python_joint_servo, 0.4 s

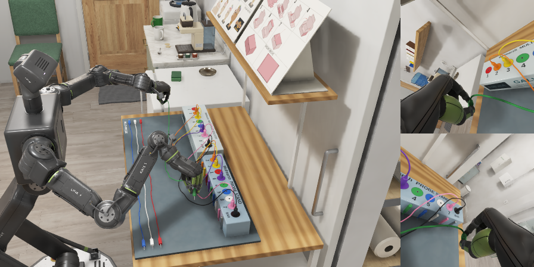R joints 59 37 -32 101 16 -108 37, 570 -339 166, 8 -27 -96, 90 -39 18, 0, tips 15 36 124, 16 58 126, 6 45 63, -10 43 56, -22 42 51. L joints 85 52 -76 105 34 -104 72, 552 352 160, 9 33 -94, -79 -55 -27, 0, tips 16 -36 124, 16 -58 126, 7 -45 63, -10 -42 56, -22 -41 51. Torso joints 418. Base. Camera 342 -1471 1148, 18 82 -54, 98 -20 2
right.servo_j([1.035, 0.654, -0.559, 1.767, 0.286, -1.891, 0.645])
right.gripper.move(0.000)
right.move_thumb(0.015, 0.036, 0.124)
right.move_index(0.016, 0.058, 0.126)
right.move_middle(0.006, 0.045, 0.063)
right.move_ring(-0.010, 0.043, 0.056)
right.move_little(-0.022, 0.042, 0.051)
left.servo_j([1.488, 0.913, -1.322, 1.839, 0.601, -1.822, 1.250])
left.gripper.move(0.000)
left.move_thumb(0.016, -0.036, 0.124)
left.move_index(0.016, -0.058, 0.126)
left.move_middle(0.007, -0.045, 0.063)
left.move_ring(-0.010, -0.042, 0.056)
left.move_little(-0.022, -0.041, 0.051)
torso.move(0.418)
base.move(0.000, 0.000, 0.000)

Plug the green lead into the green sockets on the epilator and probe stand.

right.servo_j([1.110, 0.485, -0.514, 1.586, 0.231, -1.838, 0.820])
right.move_thumb(0.017, 0.050, 0.119)
right.move_index(0.018, 0.044, 0.120)
right.move_ring(-0.010, 0.042, 0.056)
right.move_little(-0.021, 0.042, 0.051)
left.servo_j([1.505, 0.778, -1.257, 1.670, 0.613, -1.808, 1.473])
left.move_thumb(0.018, -0.048, 0.120)
left.move_index(0.018, -0.044, 0.121)
left.move_ring(-0.010, -0.042, 0.057)
left.move_little(-0.021, -0.041, 0.052)
torso.move(0.415)
